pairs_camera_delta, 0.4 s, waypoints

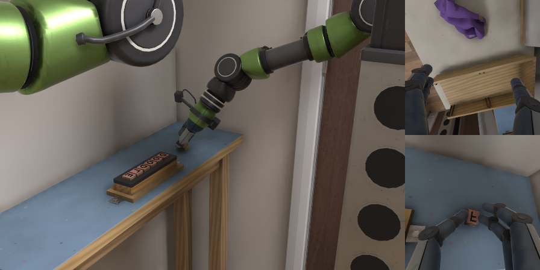R -54 12 1211, -45 53 72, 39 -61 69, 18, tips 0 -15 145, 12 24 147, -12 15 148. L -379 138 370, -5 93 37, -64 -31 70, 126, tips 0 75 145, 12 -74 147, -12 -74 147. Base. Camera 484, 0 -93 -37

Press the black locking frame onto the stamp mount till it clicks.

R: position x=+0 y=+7 z=+3 rotation rx=-0.3 ry=+0.1 rz=-0.4 grip=-16 thumb thumb_x=+0 thumb_y=+6 thumb_z=-2 index index_x=+0 index_y=+1 index_z=+0 middle middle_x=+0 middle_y=-9 middle_z=-3 | L: position x=+0 y=+0 z=+0 rotation rx=+0.0 ry=+0.0 rz=+0.1 | base forward=+0 left=+0 turn_left=+0.0
